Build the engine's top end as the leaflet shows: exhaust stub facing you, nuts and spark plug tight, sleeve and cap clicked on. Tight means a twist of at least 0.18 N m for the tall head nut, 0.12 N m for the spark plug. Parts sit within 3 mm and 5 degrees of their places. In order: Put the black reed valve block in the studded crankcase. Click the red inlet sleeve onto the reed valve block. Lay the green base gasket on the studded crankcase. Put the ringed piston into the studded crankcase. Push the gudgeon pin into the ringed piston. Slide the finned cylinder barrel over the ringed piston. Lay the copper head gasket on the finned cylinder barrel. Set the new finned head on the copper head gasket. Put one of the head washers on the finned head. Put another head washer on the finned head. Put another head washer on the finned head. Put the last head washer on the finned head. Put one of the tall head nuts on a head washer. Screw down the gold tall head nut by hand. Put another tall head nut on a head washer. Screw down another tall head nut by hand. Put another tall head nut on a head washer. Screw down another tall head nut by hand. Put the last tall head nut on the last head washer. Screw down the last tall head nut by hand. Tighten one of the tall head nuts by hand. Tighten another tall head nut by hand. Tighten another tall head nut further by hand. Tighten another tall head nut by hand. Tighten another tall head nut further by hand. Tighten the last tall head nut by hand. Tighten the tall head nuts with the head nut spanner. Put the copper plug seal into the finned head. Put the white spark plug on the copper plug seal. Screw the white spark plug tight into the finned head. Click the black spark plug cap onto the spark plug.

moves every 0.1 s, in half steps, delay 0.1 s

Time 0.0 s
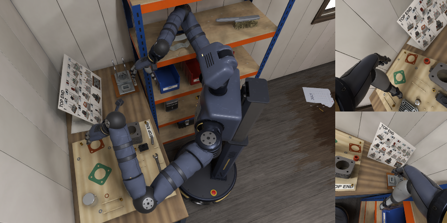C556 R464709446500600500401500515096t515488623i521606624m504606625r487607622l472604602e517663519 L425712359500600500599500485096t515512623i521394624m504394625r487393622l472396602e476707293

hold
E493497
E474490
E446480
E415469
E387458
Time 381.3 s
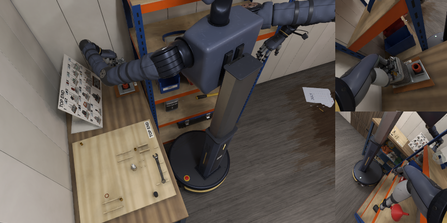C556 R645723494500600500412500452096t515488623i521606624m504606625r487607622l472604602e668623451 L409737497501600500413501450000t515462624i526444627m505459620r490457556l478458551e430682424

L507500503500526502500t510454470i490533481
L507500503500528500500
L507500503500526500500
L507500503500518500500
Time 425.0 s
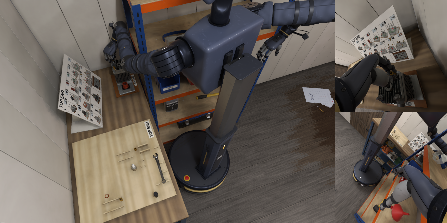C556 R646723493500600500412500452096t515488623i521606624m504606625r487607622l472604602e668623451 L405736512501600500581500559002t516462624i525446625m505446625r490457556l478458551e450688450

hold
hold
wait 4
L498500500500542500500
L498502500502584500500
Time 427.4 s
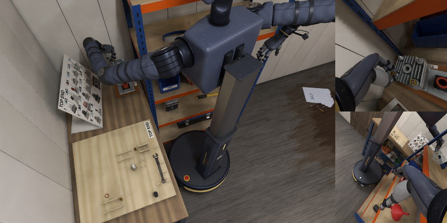C556 R645723493500600500412500452096t515488623i521606624m504606625r487607622l472604602e668623451 L404736512501600499451500413002t517464624i524445626m506447625r490457556l478458551e428679425

L504500501500544500500
Lt498482494m500504498
L504500501
hold
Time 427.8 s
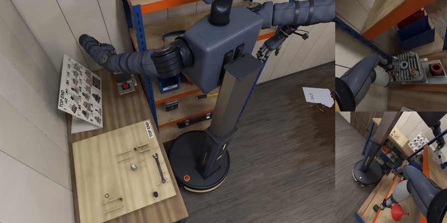C556 R646723494500600500412500452096t515488623i521606624m504606625r487607622l472604602e668623451 L405736512501600500426500433002t518464624i524445626m506448625r490457556l478458551e431674438

hold
Le494492501
hold
Le490484500
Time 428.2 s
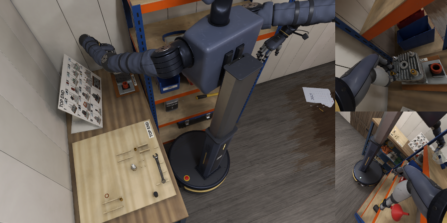C556 R646723493500600500412500452096t515488623i521606624m504606625r487607622l472604602e668623451 L405736512500600500426500433002t517464625i524445626m506447625r490457556l478458551e431673438

hold
Le492482502
hold
Le493484504
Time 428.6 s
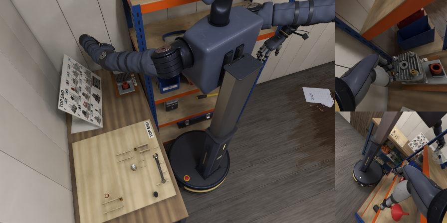C556 R646723493500600500412500452096t515488623i521606624m504606625r487607622l472604602e668623451 L405736512500600500426500433002t517464625i524445626m506447625r490457556l478458551e429670438

hold
hold
hold
L507500503498498498500t499490497i499505499m500502499
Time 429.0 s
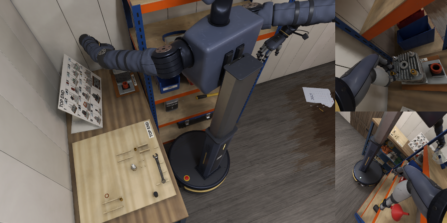C556 R646723493500600500412500452096t515488623i521606624m504606625r487607622l472604602e668623451 L405736512500600500426500433002t517464625i524445626m506447625r490457556l478458551e428667438

L509500502t500499500i500501500m500501500
L509500502500498498500t500501500i500499500m500499500
L506502501500494500500t500502500i500497500m500497500
L504502499498468500500t500502499i500495500m500495500
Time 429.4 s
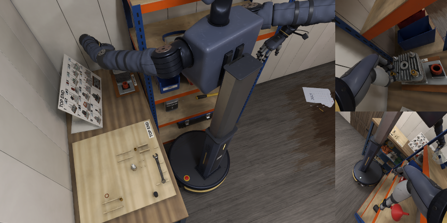C556 R645723493500600500412500452096t515488623i521606624m504606625r487607622l472604602e668623451 L405736512501600500427501432005t517467625i525445626m506447625r490457556l478458551e428668437

L502502498498438500500t499504499i500492500m500490500r500501502l500501501e466498413
L502500498500426500500t499509499i499488500m500486500r500501504l500501503
L502498498502428500500t498510499i499491500l500502506e471478435
L500500498500432500500t499504499r500501506
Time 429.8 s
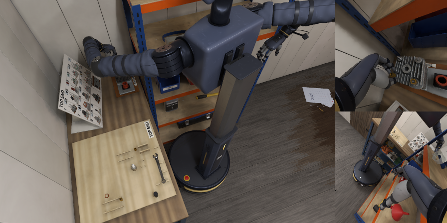C556 R646723493500600500412500452096t515488623i521606624m504606625r487607622l472604602e668623451 L405736512501600499457499410021t516473625i524436626m506437625r490458558l478459552e422667423

L500500500500436500500t499499500m500499500l500500502
L502500502502440500500r500501505l500500502
L502498502502444500500r500500502e490466492
L500498500500446500500r500500502
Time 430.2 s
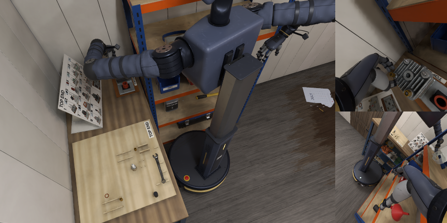C556 R646723494500600500412500452096t515488623i521606624m504606625r487607622l472604602e668623451 L405736512501600500504499400030t515476624i524431626m506431625r490459564l478460557e419661415

L500500500500444498500l501500502
L500502500500438498500
L500500500500432500500
L498498502500424502500
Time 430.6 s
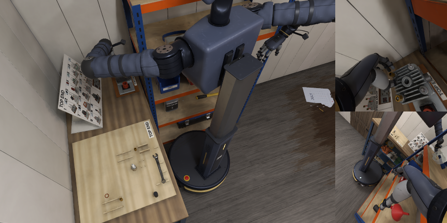C556 R646723493500600500412500452096t515488623i521606624m504606625r487607622l472604602e668623451 L406736512502600500539499408030t515476624i524431626m506431625r490459566l479461559e418659415

L500498502500412502500e514520544
L500500502500400500500
L500500502498394500500
L500502500498394500500e536518586
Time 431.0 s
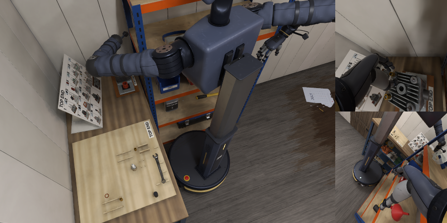C556 R646723493500600500412500452096t515488623i521606624m504606625r487607622l472604602e668623451 L406736512501600502589500455030t515476624i524431626m506431625r490459566l479461559e421663423

L500500500498394500500
L500500500498394500500
L502500500498396498500
L503502497498408498500
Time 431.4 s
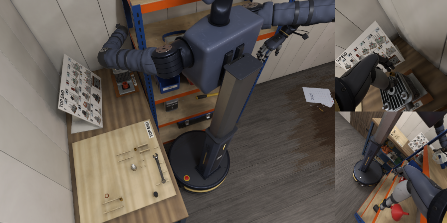C556 R646723494500600500412500452096t515488623i521606624m504606625r487607622l472604602e668623451 L405736512500600502595500532030t515476624i524431626m506431625r490459566l479461559e430668441

L503502497498446498500
L504502499498482500500
L500500498
hold
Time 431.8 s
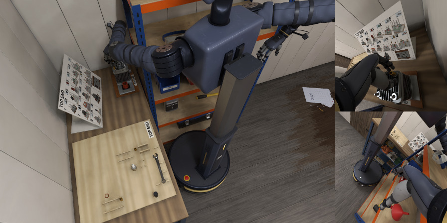C556 R646723494500600500412500452096t515488623i521606624m504606625r487607622l472604602e668623451 L406736512500600501572500569030t515476624i524431626m506431625r490459566l479461559e439669452

hold
Li500503499
Lt500495500i500507499m500505500
L500500500500502498500i500506500
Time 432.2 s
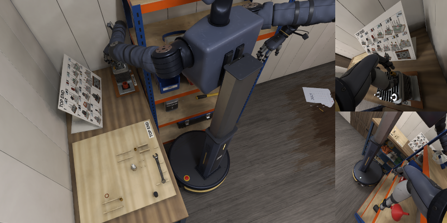C556 R646723493500600500412500452096t515488623i521606624m504606625r487607622l472604602e668623451 L405736512499600501572500569029t515476624i524431626m506431625r490459566l479461559e439669452

Lt500495500i500504500m500505500
L500498500500510500500t500496500i500505500m500505500
L500498500500546502500t500496500i500505500m500505500e464492461
L498500500500584500500t500496500i500505500m500505500
